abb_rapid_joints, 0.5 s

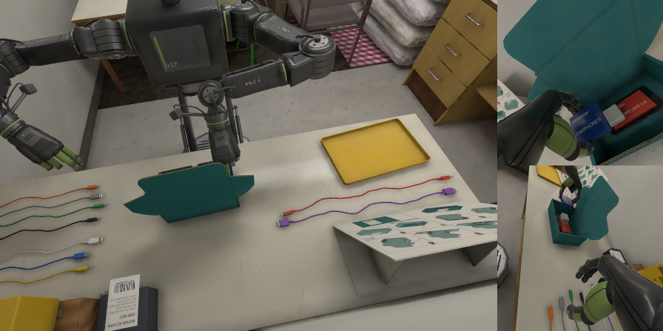R joints 134 90 -123 108 -66 70 144, 389 -374 171, 0 0 -100, 60 80 -1, 49, tips 15 15 125, 24 79 125, 6 79 126, -10 40 66, -22 39 59. L joints 97 31 -96 116 57 -85 92, 471 65 119, 0 0 -100, -100 -6 0, 55, tips 15 -12 124, 24 -82 125, 7 -81 125, -10 -43 56, -22 -42 51. Torso joints 352. Base. Camera 870 105 755, -52 5 -85, 17 98 -5
T_ROB_R: MoveAbsJ [134.3,90.3,-123.3,108.4,-65.7,70.2,143.7], vmax, fine, tool0;
T_ROB_R: g_MoveTo 49.4;
T_ROB_R: Set_thumb [14.8,14.6,124.6];
T_ROB_R: Set_index [23.6,78.7,125.2];
T_ROB_R: Set_middle [6.1,79.3,125.6];
T_ROB_R: Set_ring [-10.2,40.2,65.8];
T_ROB_R: Set_little [-21.5,39.2,59.4];
T_ROB_L: MoveAbsJ [96.5,30.8,-96.4,116.4,56.7,-84.9,91.9], vmax, fine, tool0;
T_ROB_L: g_MoveTo 54.5;
T_ROB_L: Set_thumb [14.9,-12.0,124.5];
T_ROB_L: Set_index [24.1,-81.7,125.3];
T_ROB_L: Set_middle [6.5,-81.5,125.2];
T_ROB_L: Set_ring [-10.0,-43.1,55.6];
T_ROB_L: Set_little [-21.8,-41.5,50.9];
Set_torso [352.5];
Set_base [0.0,0.0,0.0];

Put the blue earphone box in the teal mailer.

T_ROB_R: MoveAbsJ [134.5,90.2,-123.1,108.5,-65.6,70.5,144.1], vmax, fine, tool0;
T_ROB_R: g_MoveTo 50.0;
T_ROB_R: Set_thumb [15.1,14.3,124.2];
T_ROB_R: Set_index [23.5,78.8,125.2];
T_ROB_R: Set_middle [6.2,79.8,125.6];
T_ROB_R: Set_ring [-10.3,40.2,65.7];
T_ROB_R: Set_little [-21.2,38.6,59.8];
T_ROB_L: MoveAbsJ [93.7,11.0,-96.6,99.7,55.3,-85.2,95.0], vmax, fine, tool0;
T_ROB_L: g_MoveTo 39.6;
T_ROB_L: Set_thumb [15.9,-30.3,122.4];
T_ROB_L: Set_index [23.5,-71.8,124.6];
T_ROB_L: Set_middle [6.3,-72.4,124.0];
T_ROB_L: Set_ring [-10.1,-43.3,55.4];
T_ROB_L: Set_little [-21.1,-40.7,51.8];
Set_torso [350.4];
Set_base [0.1,0.0,0.0];
